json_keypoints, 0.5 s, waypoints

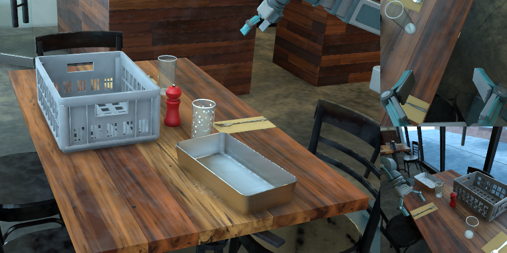R 576 -282 257, 26 -52 -81, -91 -41 -3, 96. Base. Camera 1562 1408 747, -38 -83 -41, -92 39 5
{"arm": {"points": [544.7, -219.8, 354.7, 628.8, -258.4, 258.8, 523.0, -305.7, 255.2]}, "base": [0.0, 0.0, 0.000]}

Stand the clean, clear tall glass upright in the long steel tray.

{"arm": {"points": [685.9, -313.3, 299.9, 769.6, -325.8, 197.0, 677.6, -396.4, 196.1]}, "base": [0.0, -0.6, 0.000]}
